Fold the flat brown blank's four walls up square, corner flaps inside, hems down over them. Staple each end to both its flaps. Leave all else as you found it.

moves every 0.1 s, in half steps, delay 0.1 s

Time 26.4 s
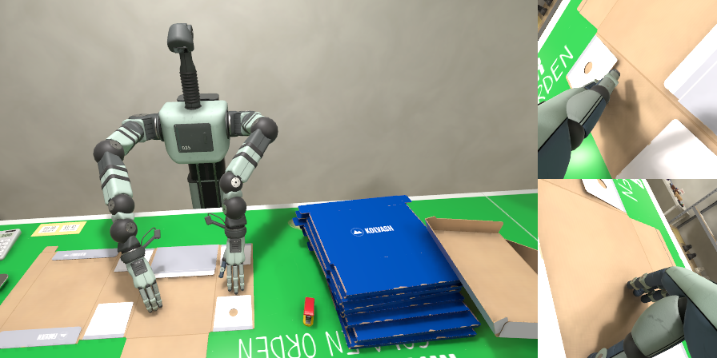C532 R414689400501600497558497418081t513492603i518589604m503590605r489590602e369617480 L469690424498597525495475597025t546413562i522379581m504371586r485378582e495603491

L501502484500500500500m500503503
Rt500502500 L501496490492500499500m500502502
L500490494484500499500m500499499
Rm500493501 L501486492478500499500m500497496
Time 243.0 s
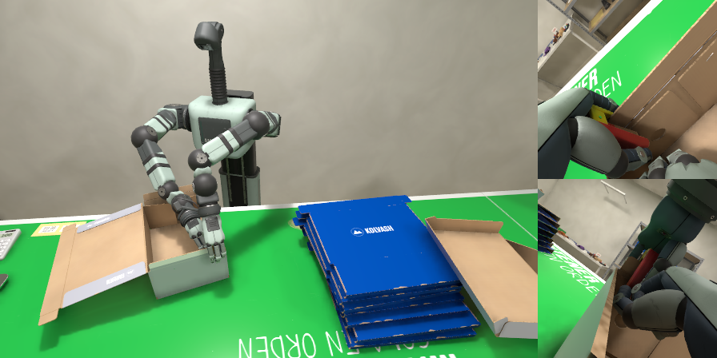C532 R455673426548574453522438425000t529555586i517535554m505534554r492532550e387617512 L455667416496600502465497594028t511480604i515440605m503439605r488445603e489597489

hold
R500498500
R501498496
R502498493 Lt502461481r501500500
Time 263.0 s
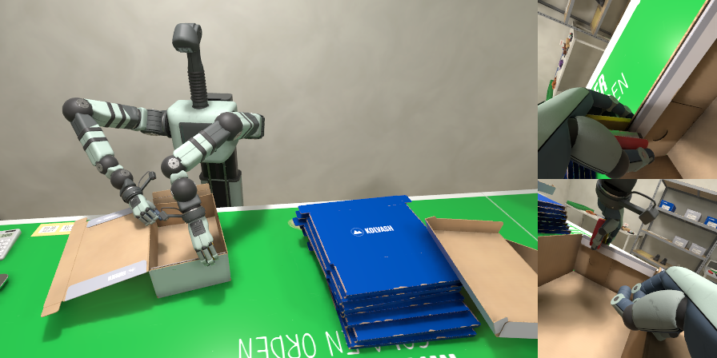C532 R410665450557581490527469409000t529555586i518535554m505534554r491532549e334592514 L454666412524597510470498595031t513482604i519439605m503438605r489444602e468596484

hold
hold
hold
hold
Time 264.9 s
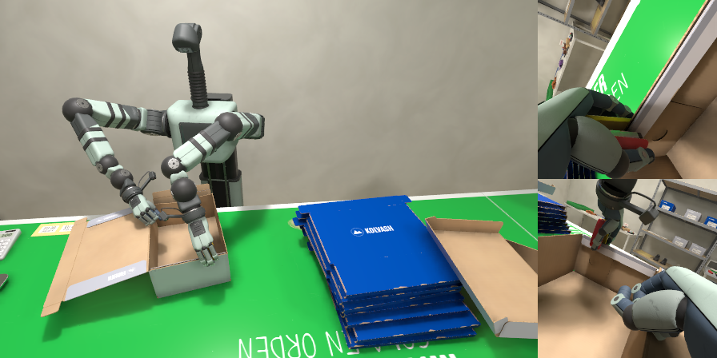C532 R410665450557581490527469409000t529555586i518535554m505534554r492532549e334592515 L454666412524597510470498595032t513482604i519439605m504438605r489444602e468596484

hold
Rr500499500
hold
hold
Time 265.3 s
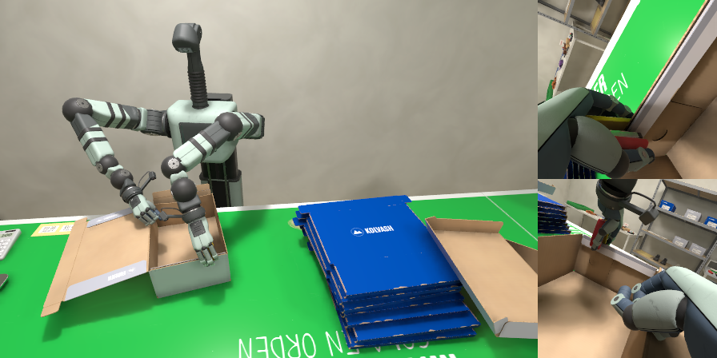C532 R410665450557581490527469409000t529555586i518535554m505534554r492532549e334592515 L454666412524597510470498595032t513482604i519439605m504438605r489444602e468596484

R502470502r501500499 Lt502459480r501503500
R508446501
R543454502
R577480506 Lr500501500
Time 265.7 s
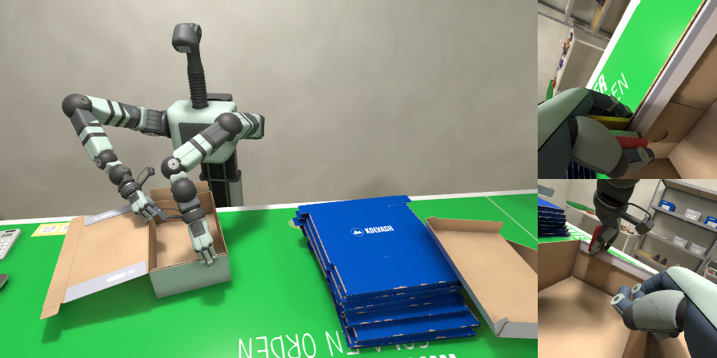C532 R410659450557581490527470409000t529554586i518535554m505534554r492531549e335588517 L454666412524597510470497595031t513482604i519439605m504438605r490444602e468596484

R593490504r499500501
R593494500498502500500
R580504481484504502500
R568518463473506506500
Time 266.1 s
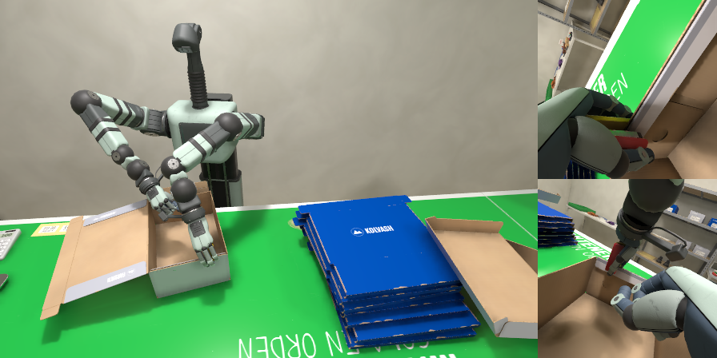C532 R430657450557581488527469409000t529554586i518535554m505534554r492531549e351585508 L454666412524597511470497595031t513482604i519439605m504438605r490443602e467596484

R563524455467508507500
R560524454465510507500
R560524454465510507500
R559528456469508506500
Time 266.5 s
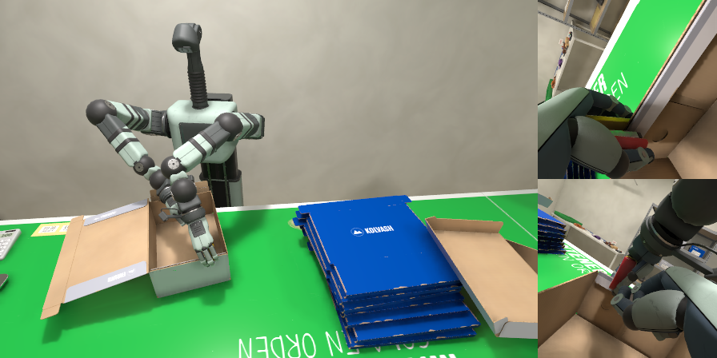C532 R442661439552579468524451416000t529554586i518535554m505534554r491531550e363591501 L454666412524597511469497595031t513482604i519439605m504438605r490443602e467596484

R546548464480504503500
R528562470492502501500
R518544465
R513514462
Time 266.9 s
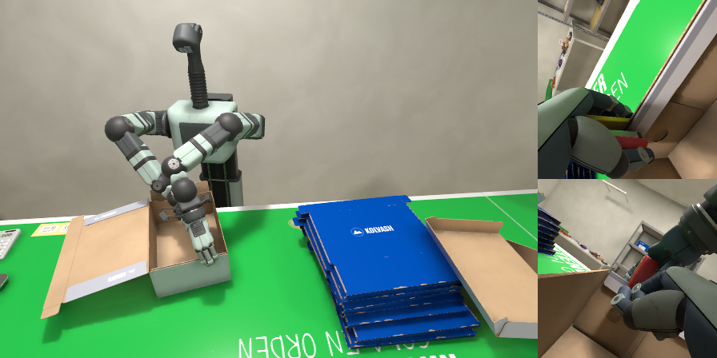C532 R452671430548575455523439424000t529554586i518535554m505534554r491531550e377604495 L454666412524597511470497595031t513482604i519439605m504438605r490443602e467596484

R507500477
hold
hold
hold
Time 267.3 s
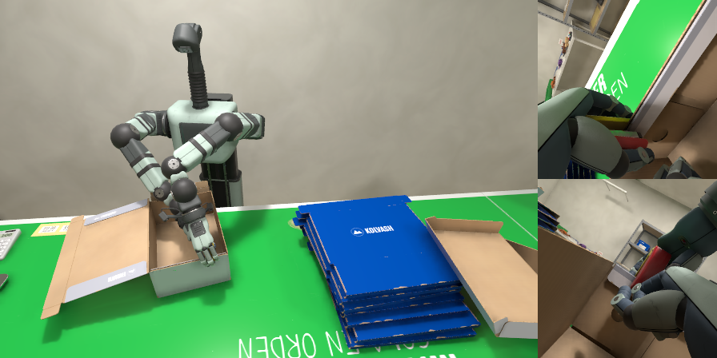C532 R454673424548575454523439424000t529554586i518535554m505534554r491531550e380608494 L454666412524597511470497595031t513482604i519439605m504438605r490443602e467596484

hold
hold
R498498502
hold
R498498502 Lt501459480i498524492
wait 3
R500498500
R501500496
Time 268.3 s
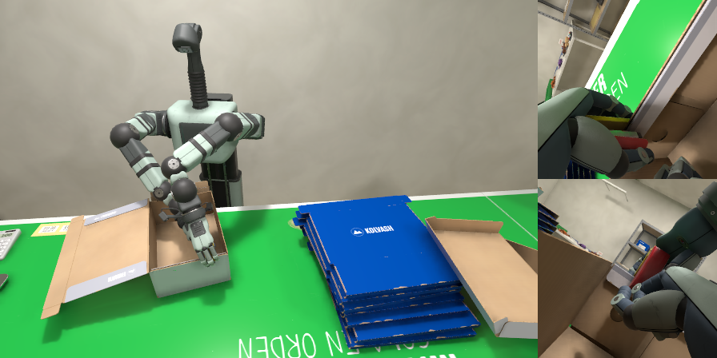C532 R453673424548575454523439424000t529554586i518535554m505534554r491531550e379607494 L454666412524597511469497595031t513482604i519439605m504438605r490443602e467596484

R503500494
R503500492
R503498492
R503498492
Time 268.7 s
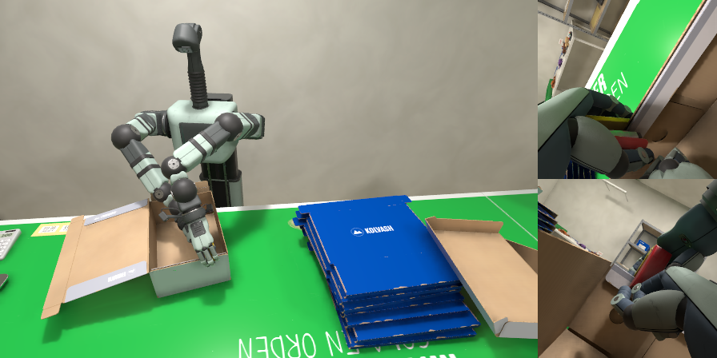C532 R454673422548575454523439424000t529554586i518535554m505534554r491531550e380608494 L454666412524597511469497595031t513482604i519439605m504438605r490443602e467596484

R505500493
R505500493
R505498491
R505498491 Lr501503499
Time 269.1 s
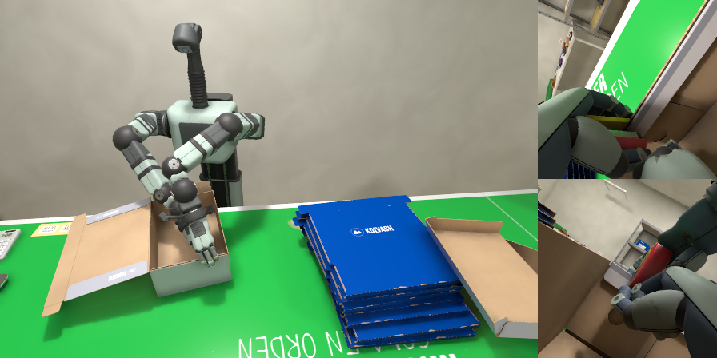C532 R455674420548575454522439424000t529554586i518535554m505533553r491531550e381610493 L454666412524597511469497595031t511482604i519439605m504438605r490443603e468596484

R505496489m499501502
R504496487 Lt503460481m501513496r501505498
R504496487
R504496485i500501501 Lt503462481i497525491r500508498
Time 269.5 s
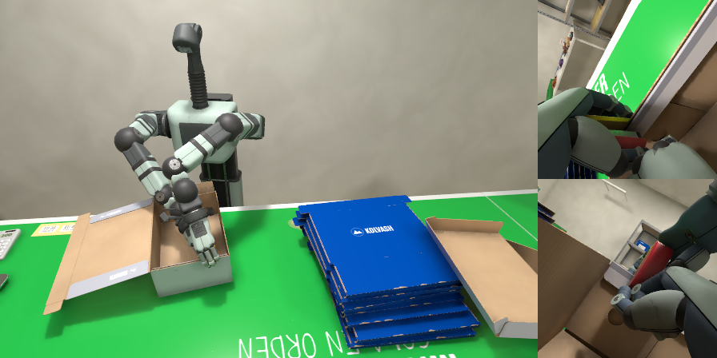C532 R455674418548574454522439424000t529554586i517535552m504533552r491531550e382611493 L455666411524597510469498595030t511480604i519438605m504437605r490442602e468597484

R504496483 Lt506461480i498524492m500512496r500506498
R504496481m500501503
R506496481
R508496481
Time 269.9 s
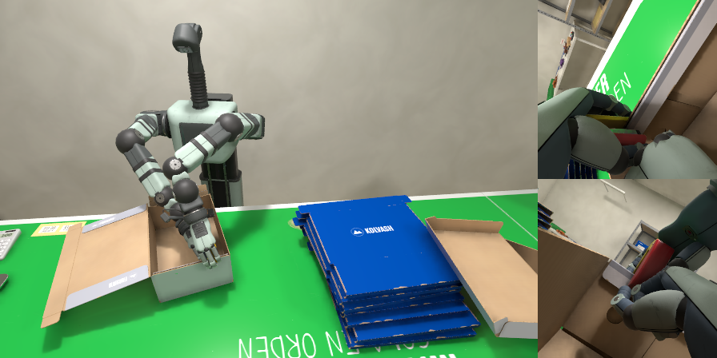C532 R456674416548574453522438425000t529554586i517535552m504533553r491531550e383612493 L455666410524597510469498595027t514476604i519436605m504436605r490443602e468597484

R508492481i501501502m500502503
R505492479
R505490479i501501503m500502504
R505490477m500502504 Lt503468482r500506499
